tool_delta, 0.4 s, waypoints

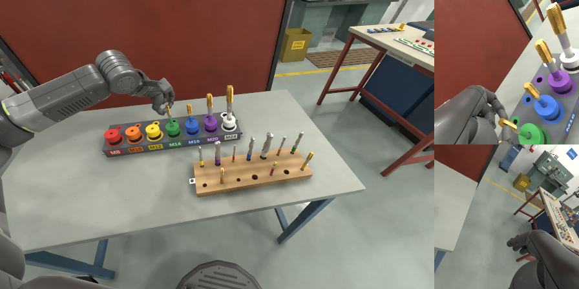R 556 174 138, 0 100 0, 18 0 98, 96, tips 15 -12 123, 21 106 124, 4 106 125, -13 107 122, -28 104 102. L -173 381 490, 1 100 5, -32 5 -94, 1, tips 17 -37 106, 18 -60 108, 7 -45 63, -10 -43 56, -22 -41 51. Base. Head 11 46. Camera 528, -1 75 66, 100 1 0

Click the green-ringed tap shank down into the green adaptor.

R500500500500500500500 L500500496499500501499t504474479i507530478m500500500r500500499l501501500 B500500500 E505499
